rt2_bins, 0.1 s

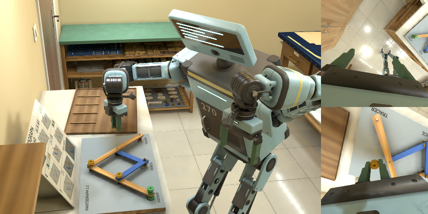R 447 -286 127, -1 0 -100, -8 100 0, 23. L 453 418 389, 0 0 -100, 0 -100 0, 110. Base. Camera 1245 1063 1067, -54 -70 -47, -79 61 1

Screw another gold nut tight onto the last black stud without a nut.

0 136 140 126 128 127 145 216 128 128 128 128 128 128 0 128 128 128
